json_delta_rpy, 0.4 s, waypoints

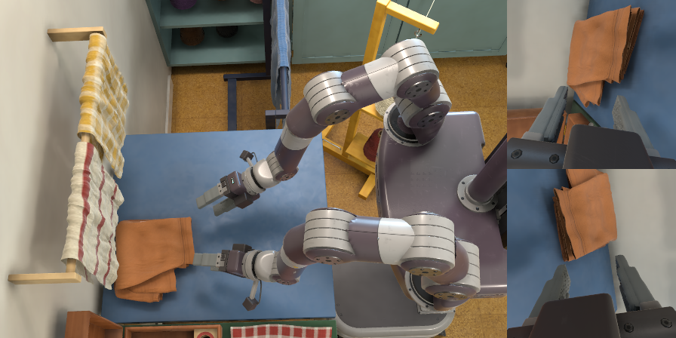R 558 -51 915, 84 26 -49, 50 1 86, 60. L 564 96 918, 85 -21 -48, -49 0 -87, 60. Base. Camera 399 440 2246, 3 -40 -91, -100 3 -5

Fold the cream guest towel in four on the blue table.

{"right": {"position": {"x": 1.9, "y": 7.6, "z": 66.8}, "rotation": {"roll": 0.3, "pitch": -26.1, "yaw": 2.6}}, "left": {"position": {"x": 2.6, "y": 49.4, "z": 66.5}, "rotation": {"roll": 0.2, "pitch": -26.3, "yaw": 6.9}}, "base": {"forward": -0.1, "left": 0.0, "turn_left": 0.0}}
